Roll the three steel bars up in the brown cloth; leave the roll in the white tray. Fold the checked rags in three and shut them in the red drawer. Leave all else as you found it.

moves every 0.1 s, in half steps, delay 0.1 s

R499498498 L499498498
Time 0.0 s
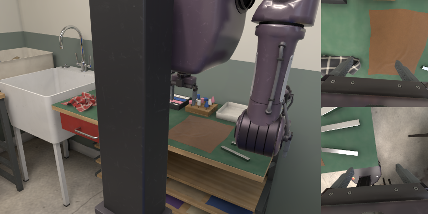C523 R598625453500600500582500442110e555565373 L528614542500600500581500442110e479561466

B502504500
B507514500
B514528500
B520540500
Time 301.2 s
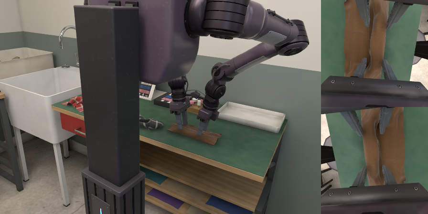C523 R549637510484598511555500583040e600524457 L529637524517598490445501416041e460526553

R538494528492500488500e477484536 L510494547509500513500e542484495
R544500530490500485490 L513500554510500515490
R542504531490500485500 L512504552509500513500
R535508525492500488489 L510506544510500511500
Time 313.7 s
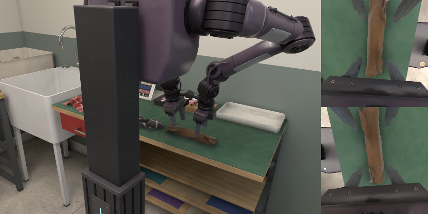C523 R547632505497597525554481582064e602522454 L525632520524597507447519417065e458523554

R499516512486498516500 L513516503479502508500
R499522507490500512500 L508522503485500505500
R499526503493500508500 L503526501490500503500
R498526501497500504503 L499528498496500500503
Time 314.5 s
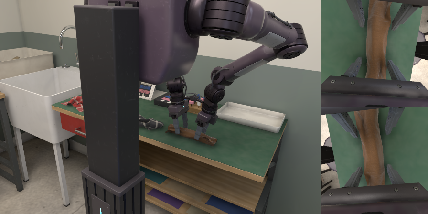C523 R547642509483598512555499584067e599528456 L528642522518598489446501416068e462527553

R500510500500500500500e494506505 L500512500
R499506498 L497506499
R499502498
hold
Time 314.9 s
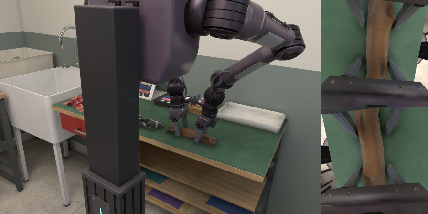C523 R548645509482598512554500584067e598529457 L528645522518598489446501416068e462529552

hold
hold
R498486496 L498486496
R497474495 L498474496
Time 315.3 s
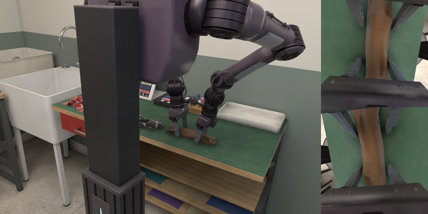C523 R548645509482598512555500584067e598529457 L528645522518598489446501416068e462529552

R496466497 L498468496
R497466499500500500489 L499466498500500500488
R500472500 L501470502
R502478504500500500480 L502478504500500500479
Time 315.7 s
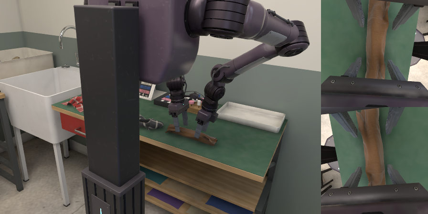C523 R547638508483598512555500584067e600526456 L528638521518598489446501416068e460526553

R505488506 L504488507
R506496508 L505496506
R503502505 L504502504
R500506500 L500508500
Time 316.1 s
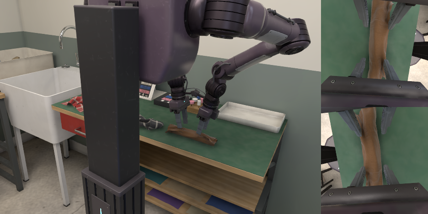C523 R549636510483598512555500584047e601524456 L529636523518598489446501416047e460524554

R499514498 L497514499
R499518498 L497518499
R498522496 L499522498
R499522498 L499522498
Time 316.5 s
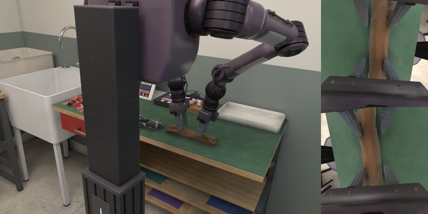C523 R549639510483598512555500584047e600526456 L529639523518598489446501416047e461526553

R499520498 L499520498
R499518498 L500518500
R499514498 L499514498
R499510498 L498510496
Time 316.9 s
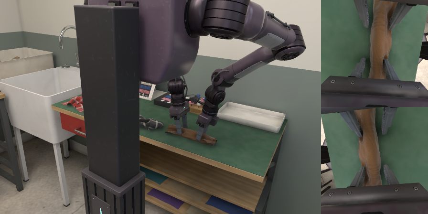C523 R549644510483598512555500584047e598529457 L529644523518598489446501416047e462529552

L497506499e510502497
Le511496499
hold
hold
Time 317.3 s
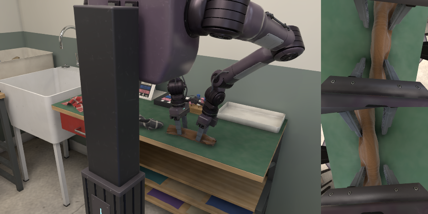C523 R548645510482598512555500584047e598530457 L529644523518598489446501416047e463528552

hold
R499500498500500500493 L497502499500500500493
Re495496509
hold
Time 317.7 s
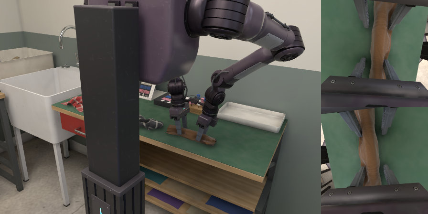C523 R548645510482598511555500584047e598530457 L529644523518598489446500416047e463528552

hold
hold
hold
R502500499502500499493 L499502498502500499493
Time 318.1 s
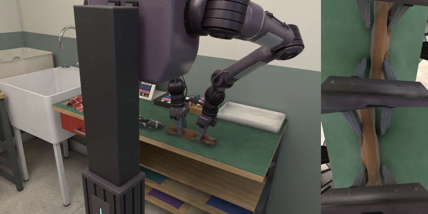C523 R548645510482598511555500584040e598529458 L529644523518598489446500416040e463528552

R499500498 L498502496
R498500496499500498492 L496502497502500499493
R498500496 L496502497
R498500496502500499490 L497502499500500500490
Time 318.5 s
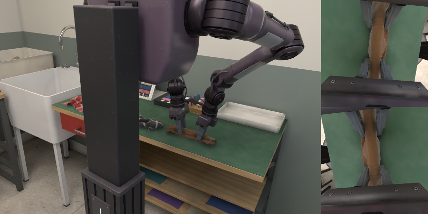C523 R548644510483598511554500584027e598529458 L528644522518598489446501416027e462528552

R497500495502500499490 L496502497500498500490
R497500495500500500490 L498502496502498499490
R497500495
L497502499501500502500
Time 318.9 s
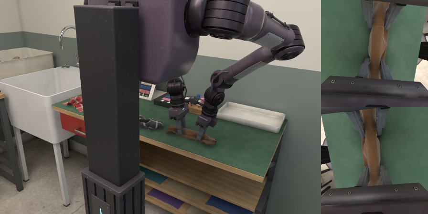C523 R548644509483598512555500584026e598529457 L528644522518598489446501416026e462529552

hold
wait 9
L499500498
R498496496 L499496498
R499490498 L499492498
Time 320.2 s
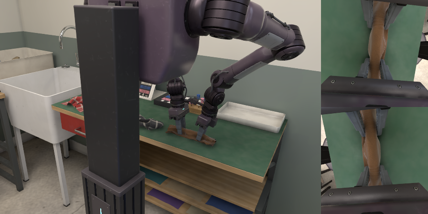C523 R548644509482598512555500584026e598529457 L528644522517598489446500416026e462529552

R499486498 L498486501
R499482498 L498480501
R499480498 L500478500
R501480497 L500480500
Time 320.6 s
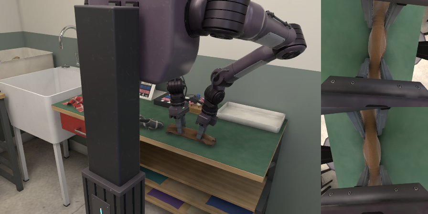C523 R548642509482598512555500584026e599528457 L528642522517598489446500416026e462527553

R501484497 L499484498
R499488498500500500490 L496488497500500500490
R499492498500500500491 L499490498500500500491
R499494498500500500491 L499494498500500500491
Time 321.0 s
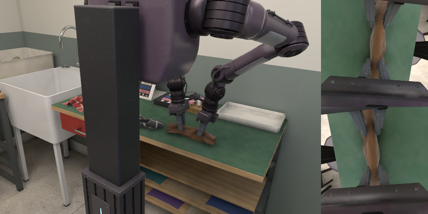C523 R548639509483598512554500584019e600526456 L528639522517598489446500416019e461526553

R499496498500500500491
hold
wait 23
R498496496 L499494498
R498494496
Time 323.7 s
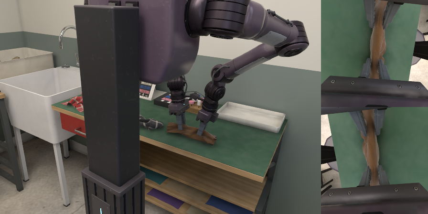C523 R548639509483598512554500584018e600526456 L528639522517598489446500416019e461526553

R499490498 L499490498
R499488498 L499488498
R499488498 L500488500
R498490496 L499488498
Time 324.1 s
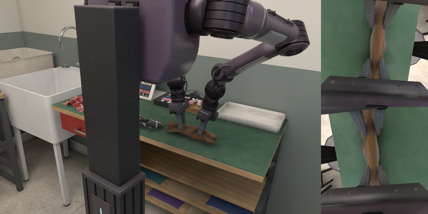C523 R548637509483598512554500584018e600525456 L528638522517598489446500416019e461525554

R498492496 L497490499
R499492498
hold
L499496498
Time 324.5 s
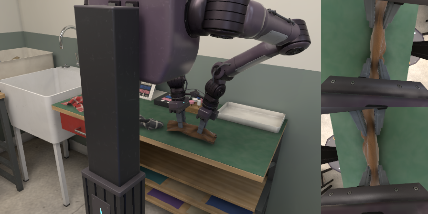C523 R548636509482598512555500584018e601524456 L528636522517598489446500416019e460524554

hold
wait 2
B501499500
B502498500
B503496500
